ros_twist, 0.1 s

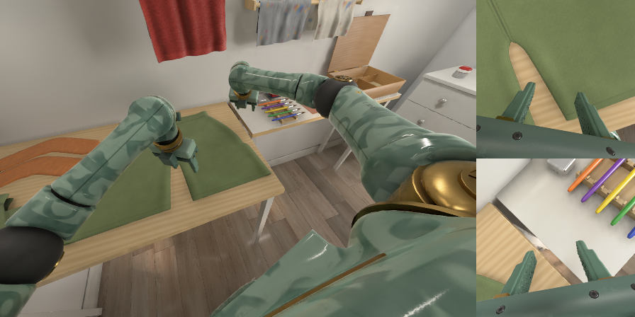R 693 -443 879, 37 -40 -84, -74 -67 0, 60. L 528 -84 872, 10 -10 -99, -74 -67 0, 59. Base. Head -34 49. Camera 174 -46 1268, 54 -37 -75, -57 -82 0

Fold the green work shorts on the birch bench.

right_twist: {linear: {x: 0.000, y: 0.000, z: 0.000}, angular: {x: 0.00, y: 0.00, z: 0.00}}
right_gripper: {position: 0.060}
left_twist: {linear: {x: 0.000, y: 0.000, z: 0.000}, angular: {x: 0.00, y: 0.00, z: 0.00}}
left_gripper: {position: 0.059}
cmd_vel: {linear: {x: 0.077, y: 0.005}, angular: {z: 0.59}}
head: {pan: 0.00, tilt: 0.00}
